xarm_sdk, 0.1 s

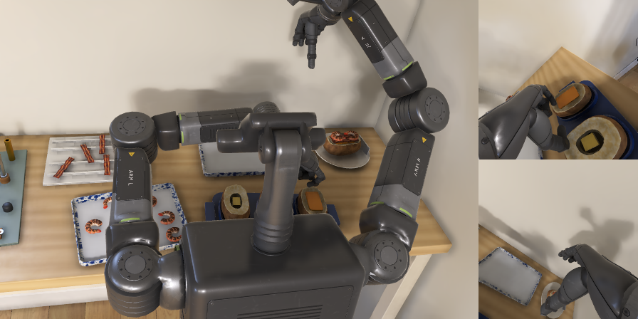R 560 -203 1227, 0 0 -100, 100 0 0, 96, tips 15 -12 123, 21 106 124, 4 106 125, -13 107 122, -28 104 102. L 381 -189 939, 2 0 -100, 10 99 0, 28, tips 16 -17 107, 16 -76 108, 6 -44 74, -10 -41 65, -22 -40 59. Base. Camera -430 213 1732, 74 -22 -63, -19 -98 11
right.set_servo_cartesian([559.7, -202.9, 1226.6, -179.8, -0.1, 90.0])
right.set_gripper_position(850)
right.move_thumb(14.9, -12.0, 123.1)
right.move_index(21.1, 105.6, 124.2)
right.move_middle(3.9, 106.3, 125.3)
right.move_ring(-12.5, 106.7, 121.6)
right.move_little(-28.1, 104.4, 102.2)
left.set_servo_cartesian([381.3, -188.7, 939.0, 179.9, 1.2, 174.2])
left.set_gripper_position(247)
left.move_thumb(16.0, -17.2, 106.8)
left.move_index(16.3, -76.4, 108.1)
left.move_middle(6.2, -43.8, 74.0)
left.move_ring(-10.2, -40.9, 64.5)
left.move_little(-21.6, -39.9, 58.6)
base.move(0.0, 0.0, 0.0)

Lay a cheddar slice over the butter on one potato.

right.set_servo_cartesian([560.0, -202.4, 1226.6, -179.9, 0.0, 90.0])
left.set_servo_cartesian([417.9, -137.7, 942.7, 180.0, 2.6, 174.9])
left.set_gripper_position(250)
left.move_thumb(15.8, -16.8, 106.8)
left.move_index(16.4, -75.9, 108.1)
left.move_middle(6.3, -43.8, 73.6)
left.move_ring(-10.3, -40.9, 65.3)
left.move_little(-20.8, -38.9, 59.4)
base.move(0.1, 0.0, 0.0)
